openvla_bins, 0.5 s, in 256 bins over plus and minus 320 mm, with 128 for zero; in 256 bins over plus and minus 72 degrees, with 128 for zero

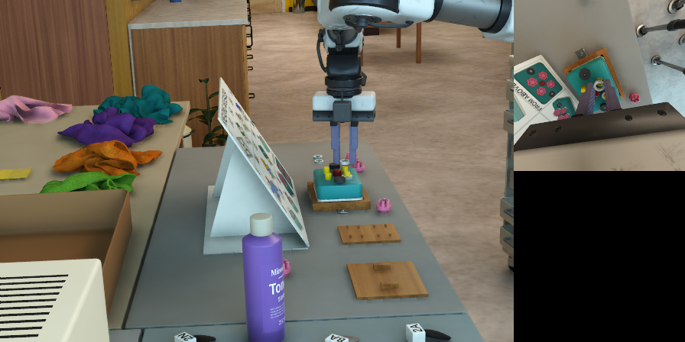R 164 -27 1524, 4 96 29, 98 2 -21, 19. Base. Camera 497, -4 -96 -29

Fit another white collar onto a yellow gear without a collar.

128 129 128 128 128 128 29 128 128 128
